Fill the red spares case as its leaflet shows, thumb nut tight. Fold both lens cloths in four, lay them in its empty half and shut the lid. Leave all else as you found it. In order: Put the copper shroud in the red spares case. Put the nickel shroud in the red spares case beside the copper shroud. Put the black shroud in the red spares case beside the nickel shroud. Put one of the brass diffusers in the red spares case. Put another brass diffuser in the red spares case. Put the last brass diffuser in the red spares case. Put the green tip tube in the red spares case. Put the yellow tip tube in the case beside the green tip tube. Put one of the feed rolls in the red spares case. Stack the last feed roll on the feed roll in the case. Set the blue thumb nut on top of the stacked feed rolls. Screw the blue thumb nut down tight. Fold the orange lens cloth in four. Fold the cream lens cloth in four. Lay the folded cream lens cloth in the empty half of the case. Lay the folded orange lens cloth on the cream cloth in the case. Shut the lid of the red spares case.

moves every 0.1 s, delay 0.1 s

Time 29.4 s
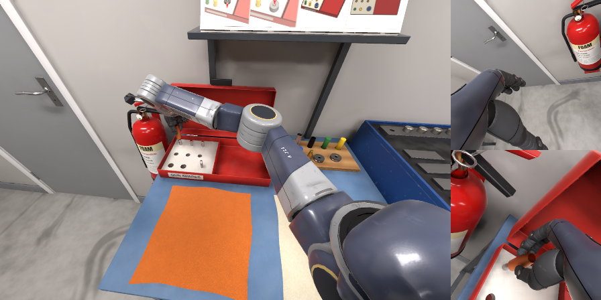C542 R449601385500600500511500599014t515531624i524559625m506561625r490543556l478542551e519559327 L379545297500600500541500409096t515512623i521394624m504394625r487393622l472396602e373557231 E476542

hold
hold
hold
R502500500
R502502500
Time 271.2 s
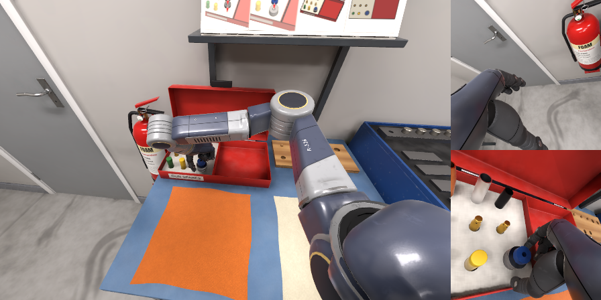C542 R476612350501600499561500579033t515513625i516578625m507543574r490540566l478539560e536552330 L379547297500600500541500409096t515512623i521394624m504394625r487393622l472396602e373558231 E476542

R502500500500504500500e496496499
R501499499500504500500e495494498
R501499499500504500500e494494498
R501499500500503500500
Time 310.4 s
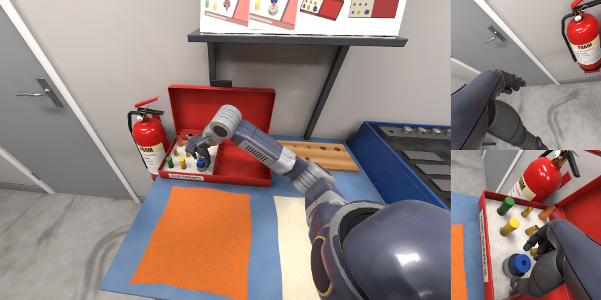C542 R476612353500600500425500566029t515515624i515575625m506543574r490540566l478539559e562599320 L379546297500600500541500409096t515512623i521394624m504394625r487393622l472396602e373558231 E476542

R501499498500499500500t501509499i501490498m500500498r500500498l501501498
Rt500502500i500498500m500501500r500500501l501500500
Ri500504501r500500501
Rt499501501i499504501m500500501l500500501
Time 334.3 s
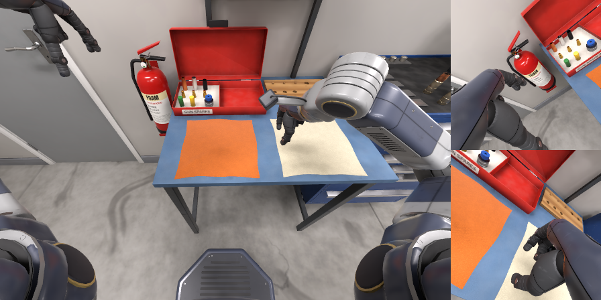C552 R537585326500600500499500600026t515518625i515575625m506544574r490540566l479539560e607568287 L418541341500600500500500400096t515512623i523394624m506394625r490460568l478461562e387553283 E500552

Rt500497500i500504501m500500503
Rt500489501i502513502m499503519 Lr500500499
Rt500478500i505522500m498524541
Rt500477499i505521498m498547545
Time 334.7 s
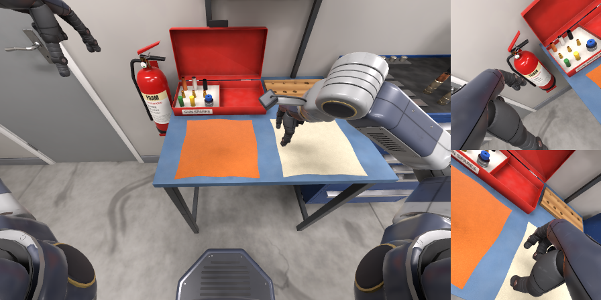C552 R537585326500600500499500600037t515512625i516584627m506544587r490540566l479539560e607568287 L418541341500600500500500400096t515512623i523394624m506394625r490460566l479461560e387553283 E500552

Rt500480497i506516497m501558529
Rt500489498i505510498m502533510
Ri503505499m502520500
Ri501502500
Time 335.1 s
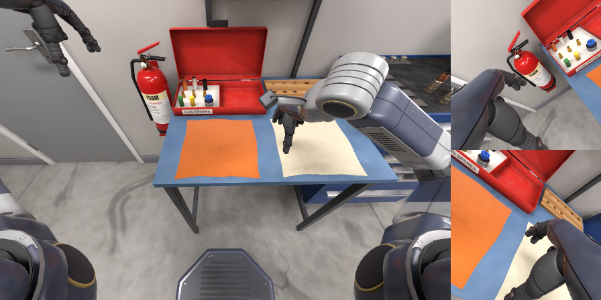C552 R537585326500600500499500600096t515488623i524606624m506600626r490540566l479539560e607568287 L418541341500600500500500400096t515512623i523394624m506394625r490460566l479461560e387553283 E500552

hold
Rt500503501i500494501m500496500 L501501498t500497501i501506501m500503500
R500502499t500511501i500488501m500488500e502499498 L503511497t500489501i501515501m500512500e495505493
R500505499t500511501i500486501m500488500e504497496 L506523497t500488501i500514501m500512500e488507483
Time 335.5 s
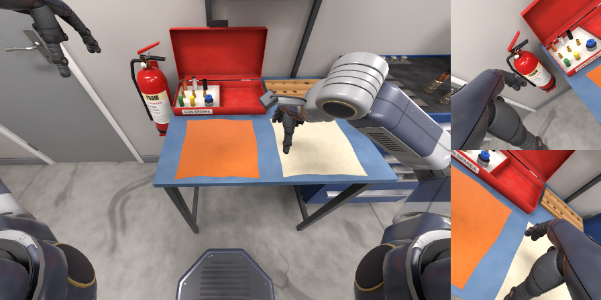C552 R537585326500600500499500600096t515489623i524602625m506603625r490540566l479539560e607568287 L419542341500600500500500400096t515511624i524399625m506396625r490460566l479461560e386553283 E500552

R500507498t500513500i500488500m500488500e505496495 L508529496t500488500i500511500m500512500e486508480
R500507498t500511500i500488500m500488500e505496495 L508529495t500489500i500511500m500512500e487506479
R500507499t500513500i500489500m500488500e503499496 L509529496t500487500i500511500m500512500e489505479
R501508499t500514500i500488500m500488500 L509530496t500487500i500511500m500512500e491507484
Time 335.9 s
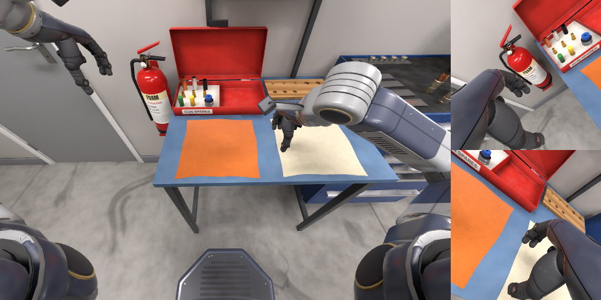C552 R537589326500600500499500600061t515508624i524583625m506585625r490540566l479539560e609566285 L422556340500600500500500400061t515492624i524418626m506415625r490460566l479461560e380556273 E500552

R498509498500499500500t500511500i500489500m500488500 L514529492500502500500t500489500i500510500m500512500e494513491
R494510496500497500500t500509500i500495500m500495500 L519528488500503500500t500491500i500505500m500505500e498518495
R492511495500496500500t500502500i500496500m500495500 L522527486501504500500t500498500i500504500m500505500e499519497
R493511495501496500500t500503500 L523527485501504500500t500497500m500503500
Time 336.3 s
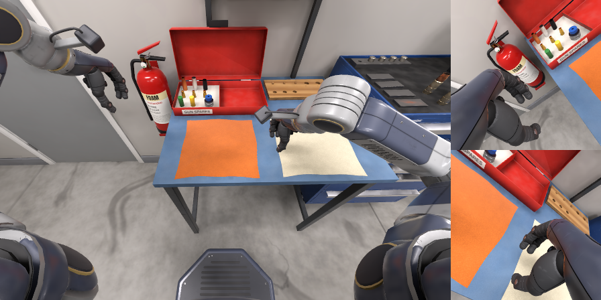C552 R536593325500600500496500600040t515519624i524574625m506575625r490540566l479539560e609569285 L428568337500600500497500400041t515481624i524426626m506424625r490460566l479461560e378562270 E500552

R493511494500496500500t500501500l500500499 L523528484500504500500t500499500i500503500m500502500
R493510494500496500500t501509499i500495499m500496499r500500498l500501498 L523527485500504500500t500491499i499505499m500504499r500499498l500499498
R492511495500496500500t500501500i500501500m501500500r500501500l500501500 L523528486500504500500t500498500i500499500m500501500r500499500l500500499
R492511495500496501500i500501500m500501500r500500501l500500501 L522528486500504499500i500498500
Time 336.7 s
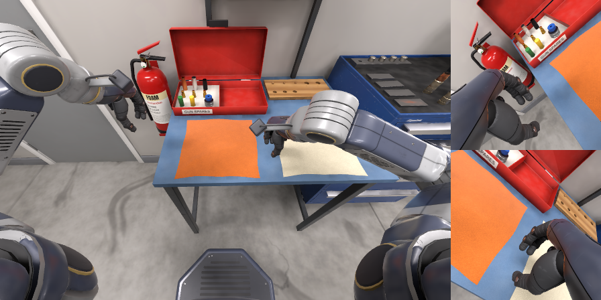C552 R532598323500600500491500600031t515524624i524570625m506571625r490540565l478539559e609571285 L438580330499600501491500400032t515477624i523431625m506428625r490460565l479461559e378569269 E500552

R493511495500496501500r500500501 L522528485500504499500r500500501l500500501e503515498
R493510495501496500500 L523527485500504500500
R493511495501496500500 L523527485500504500500t500501500
R492511495500497500500 L522528485500504500500
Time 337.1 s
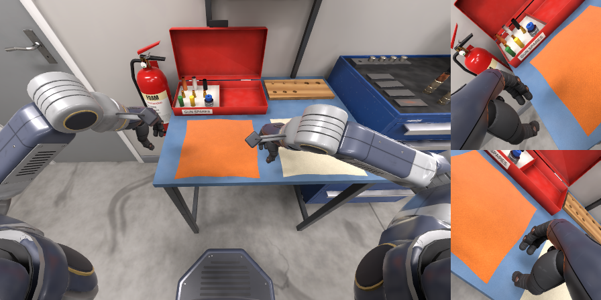C552 R529602322500600500484500599036t515521624i524572625m506573625r490540566l478539560e608575285 L448593324500600500485500401035t515478624i524428625m506428625r490459566l478461560e380576269 E500552

R493511495500497500500 L522528485500504500500
R493511495500496500500e500503499 L522527486500504500500
R494510496 L516522491
R495510498 L510516496
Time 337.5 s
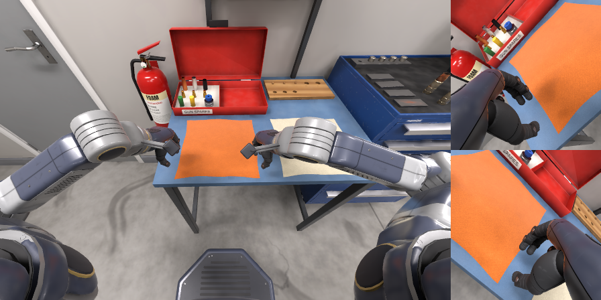C552 R526608320500600500479500598036t515521624i524572625m506573625r490540566l478539560e607577285 L458605319500600500479500402036t515479624i524428625m506428625r490459566l478461560e383584270 E500552

R495510499 L506513499
R496510499 L505513499
R496510499 L506513499
R496511499e494513500 L506513499
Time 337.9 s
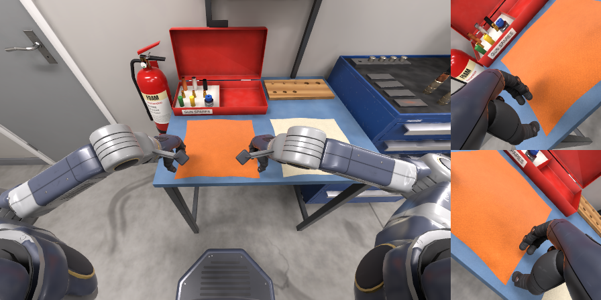C552 R524612320500600500479500598036t515521624i524572625m506573625r490540566l478539560e606580285 L460611318500600500480500402036t515479624i524428625m506428625r490459566l478461560e384588270 E500552

R496510499e495514499 L506513500e505513499
R496510499 L505512499
R498506499 L503508499
hold
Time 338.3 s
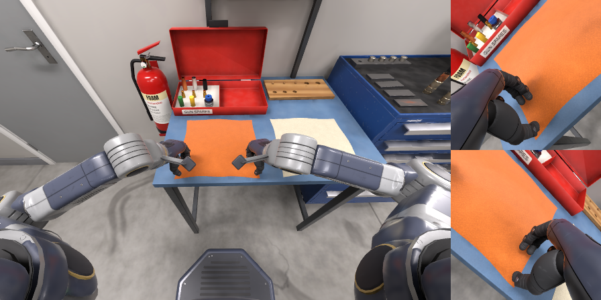C552 R522617320500600500479500598036t515521624i524572625m506573625r490540566l478539560e604584285 L463617318500600500479500402036t515479624i524428625m506428625r490459566l478461560e387593269 E500552

R500500499
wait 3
L501499498
hold
hold
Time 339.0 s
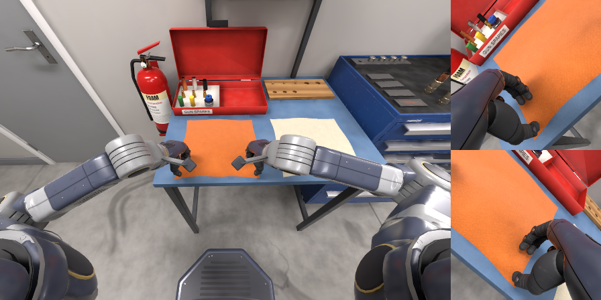C552 R522617320500600500479500598036t515521624i524572625m506573625r490540566l478539560e604585285 L463617318500600500479500402036t515479624i524428625m506428625r490459566l478461560e387593270 E500552

hold
R500500499 L500500499
R500503499 L500503499
R500505499 L500505499
R500504499 L500504499
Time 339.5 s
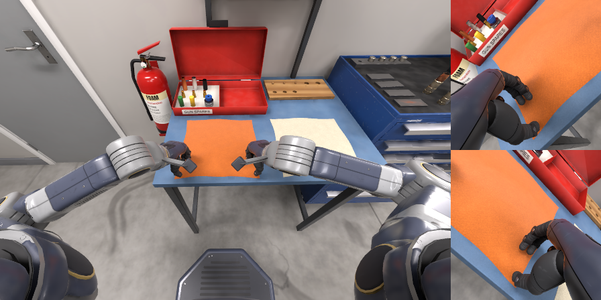C552 R522618320500600500479500598036t515521624i524572625m506573625r490540566l478539560e604585285 L463618318500600500479500402036t515479624i524428625m506428625r490459566l478461560e387594269 E500552

R500503499
L500501499
R501501500
R500501500
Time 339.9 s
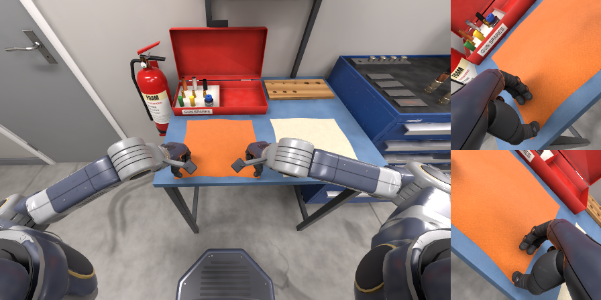C552 R522619320500600500479500598036t515521624i524572625m506573625r490540566l478539560e604586284 L463619318500600500479500402036t515479624i524428625m506428625r490459566l478461560e387594268 E500552

R500501499 L500501499
hold
hold
L500500500
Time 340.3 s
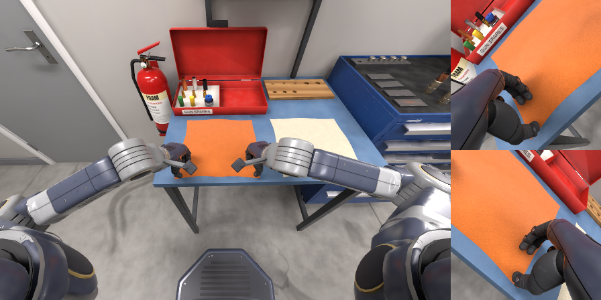C552 R522620320500600500479500598036t515521624i524572625m506572625r490540566l478539560e604586284 L463620318500600500479500402036t515479624i524428625m506428625r490459566l478461560e387594268 E500552

R500502499t500501500 L500501500
L500502499
L500503499
R500501499
hold
Lm501499500
L500502499
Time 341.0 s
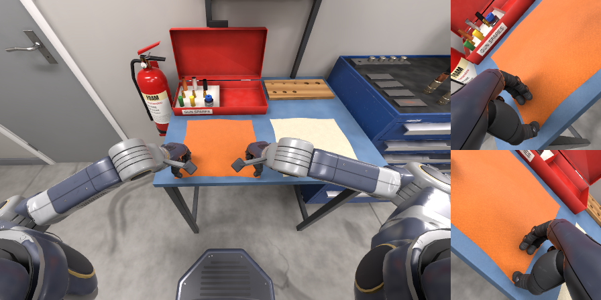C552 R522620320500600500479500598036t515521624i524572625m506573625r490540566l478539560e604586285 L463620319500600500480500402036t515479624i524428625m506428625r490459566l478461560e387595268 E500552

Rt501500500
Rm501499501
Rt501503500i500499500m500499500 Lt500497500i500502500m499501500
Rt501513498i499494499m500495499r500500498l501500498 Lt501487498i500506499m499506499r500500498l501500498
R500502499t502522495i499489498m499490497r500500497 Lt502478495i499511498m499510497r500500497
Rt502523493i499489497m500489496r500500497l501500497 Lt502477493i499512497m500511496l501500497
Rt501511497i500493499m500493499r500500497l501500497 L500501499t501488496i499508498m500507498r500500497
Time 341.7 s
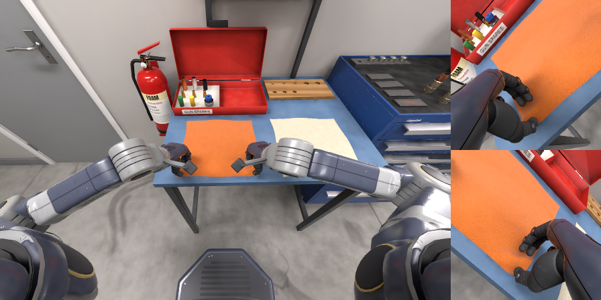C552 R522620320500600500479500598013t516537622i523565624m506565623r490540564l479539558e604586284 L463620318500600500479500402013t516463621i523435624m506435623r490459564l479461558e387595268 E500552

Rt499499501i500498500m500498500r500500497 Lt500501501i500503500m500502501r500500497l501500498
R500501499t498492504i500501502m500502502r500500497l501500498 L500500499t499508504i500498501m500498502r500500497l500500498
Rm500501501r500500497l500500498 L500501499t499509504m500498502r500500497l500500498
Rt499494502i501502501m500501501l500500498 Li500498501l500500498
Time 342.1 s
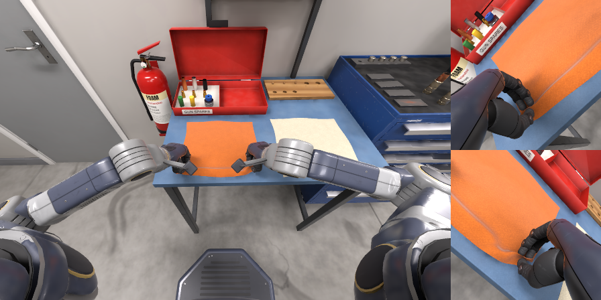C552 R522620320500600500479500598006t516540621i523560623m506562623r490540561l479539555e604586284 L463620318500600500480500402005t516460621i523440623m506439623r490460561l479461555e387595268 E500552

Rm500500501r499501499l500501499 Lt499504501r500499498l500499499
Rt500497501l500501500 Lm500499501r500499500
Rt500495501i500503501m500502501r500500502l500500502 Lt499506501i501497501m500498501r500500502l500500502
Rt500492502i500505501m500504501l501498503 Lt499508502i501495502m500496502r500500504
Rt499491502i500506501r500501505l500499505 Lt500508502i501494502l500501505
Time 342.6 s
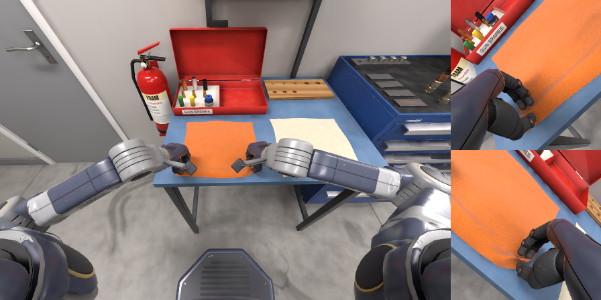C552 R522620320500600500479500598012t515535623i523562624m506563624r490540561l479539555e604586284 L463620319500600501480501402013t515466623i523439624m506438624r490459561l478460555e387595268 E500552

Rt499491502m500504501r500501504 Lt500507501m500495501r500500502
R501502499t499491501i501504501m500503501 Lt500507501i501495501r500500502l501501503
Rt500499501i501501501m500500501r500499502 Lt500499500i500499500m501500500r500501503
Rt501507498i500497499m500497499r500499500l500500499 L500502499t500493499i500502500m500504499r500500501l500500499
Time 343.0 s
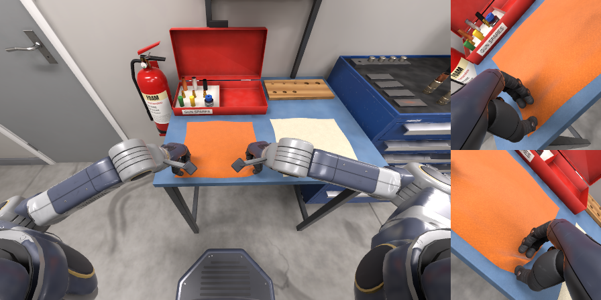C552 R522620320500600500479500598021t515530624i523566625m506566625r490541565l478539559e604586285 L463620319500600501479501402020t515471624i523436625m506434625r490459564l479461559e387595268 E500552

R500502499t502516496i499494499m500493498r500500497l501500497 L500501499t501485497i499506499m500508498r500500498l500500498
R500501499t502519494i499492498m500491497 Lt502480494i499509498m499510497l501500497
Rt502519492i499491497m499491496r500500497l501501497 Lt502480492i499510496m499510496r500500497l501499497
Rt501514494i499492497m499492497r500500497l501501498 Lt501488495i499508498m500507498r500500497
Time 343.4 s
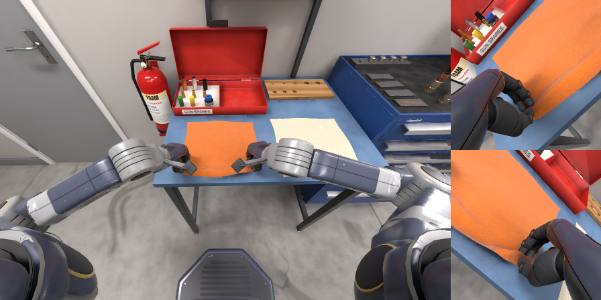C552 R522620320500600500479500598000t517545620i523559624m506559623r490540562l479539556e604586284 L463620318500600500480500402000t516456620i523442624m506443622r491460563l479461557e387595268 E500552

R500501499t501510496i499493498m500494498l500501498 L500501499t500493497i499505498m500503499l500500498
Rt500507497i499494498m500497499r500500497l500500498 Lt500496499i499505499m500502500r499500497l500500498
R500502499t500505499i499494499m500497500l500500498 Lt500499500i500503499m500501500l500500498
Rt499502500i500495499m500499500r500501497l500501498 Lt499502501i500502500m500499501r500499497l500499498
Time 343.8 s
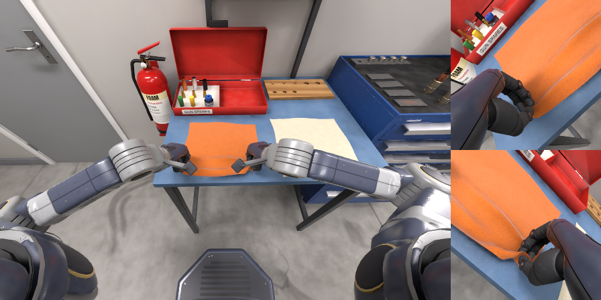C552 R522620320500600500479500598000t517547619i523560624m506556622r491540559l479540554e604586284 L463620318500600500479500402000t517455620i523442624m506445623r490460559l479461554e387595268 E500552

Rt499500501i500497500m500500501l500501498 L500502499t499504502i500501500r500499498l500499498
Rt499498502i500498500 Lt499505502i500500501m500498501l500499499
R500502499t500505499i499495499m500497499r499502499l500501500 Lt500498500i500502500m500501500r500499501l500499500
Rt501514494i499491497m500493497 L500501499t501487495i499506498m500506498l500500501
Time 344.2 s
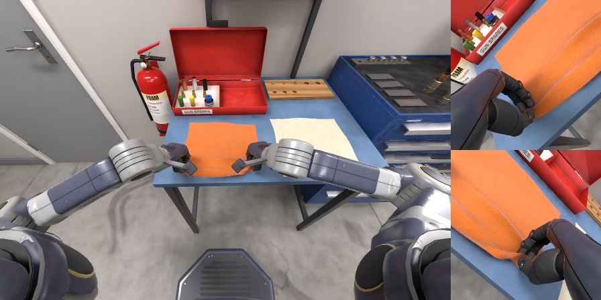C552 R522620320500600501480499598000t516545622i523558624m506556623r490542557l478541551e604586284 L463620319500600501480501402000t516459622i523443624m506444624r490459557l478459552e387595268 E500552

Rt502518491i498489496m500491496 Lt502479491i498510496m500510496r500499500
Rt502518491i498489496l500500499 Li498510496m500509496l500499499
Rm499492496 Lt502481491i498511496r499499498
Rt502518491i499488496m499492496 Lt502481491m499509496
L500502499t502480491
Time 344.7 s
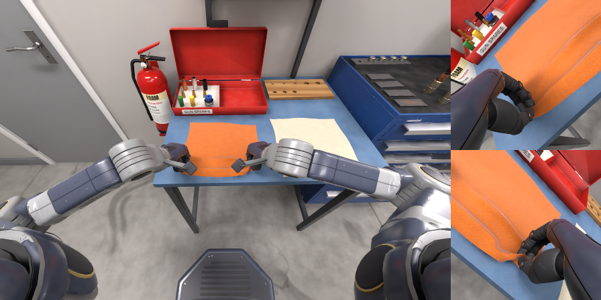C552 R522620320500600501479499598000t516546621i523558624m506554623r490543556l478542551e604586284 L463620319500600501480501402000t516456622i523444624m506446623r490458557l478458552e387595268 E500552

Li498512496
Rt502519491 Lm500509496
L500502499t502480490
Rm500493497 Lt502479490
R500502499i497488496 Li498512495m500509495
hold
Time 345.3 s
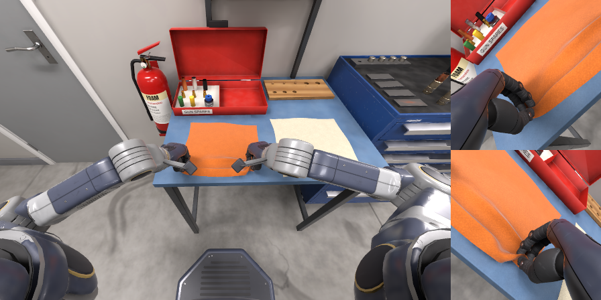C552 R522620320500600501479499598000t517546622i524557625m506553623r490543556l478542551e604586284 L463620319500600501480501402000t516456622i524444624m506448623r489457556l478458551e387595268 E500552

Rm500492496
Rt502520490i498487495
R501501499 L501501499
R500498500 L501498500i497512495
R500494501 L500494501
R500491501 L500491501
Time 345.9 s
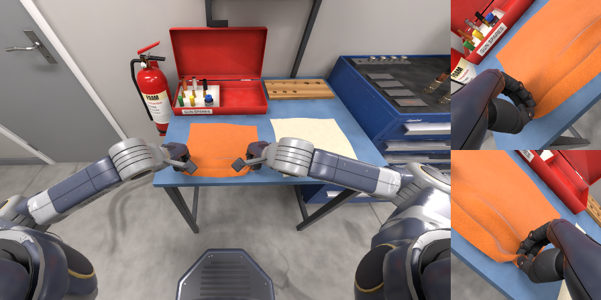C552 R522619320500600500479500598000t517545622i524557625m507552623r490543556l478542551e604586285 L463619319500600500480500402000t516456622i524445624m506447623r489457556l478458551e387594269 E500552

R500490501 L500490501
R500489504 L500489504
R500487506 L500487506
R500486507 L500486507
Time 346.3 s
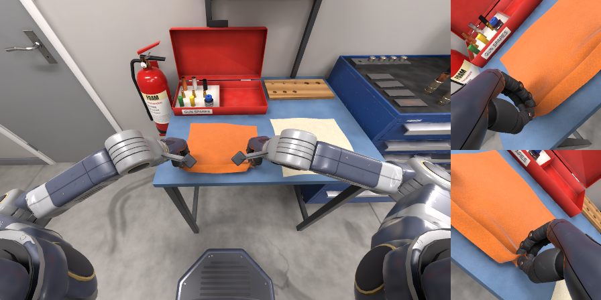C552 R522614322500600500480500598000t517545622i524557625m507552623r490543556l478542551e603583287 L463614321500600500479500402000t516456622i524445624m506447623r489457556l478458551e387592272 E500552

R500486508 L500486507
R500487507 L501487507
R500488506 L500488506
R501493503 L500492504
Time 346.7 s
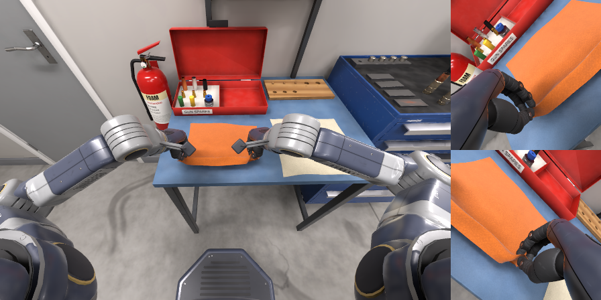C552 R522609325500600500479500598000t517545622i524557625m507552623r490543556l478542551e602581288 L463609324500600500480500402000t516456622i524445624m506447623r489457556l478458551e388589275 E500552

R500497500e501495501
R500499499
hold
hold
